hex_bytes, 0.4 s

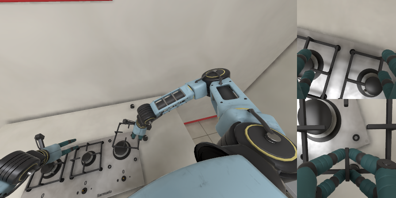R -68 562 239, -27 96 2, 9 0 100, 0, tips 19 -7 130, 19 9 131, -19 9 130, -19 -6 130. L -432 535 145, -24 87 44, 88 0 48, 102, tips 19 59 131, 19 -59 131, -19 -59 131, -19 59 131. Base. Camera 670, 0 74 67, 100 0 0

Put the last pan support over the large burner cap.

90965D9758E680F525FEA8008008008008008008008008008008008007FF7FB801800800800166800800800800800800800800800800800800800800800
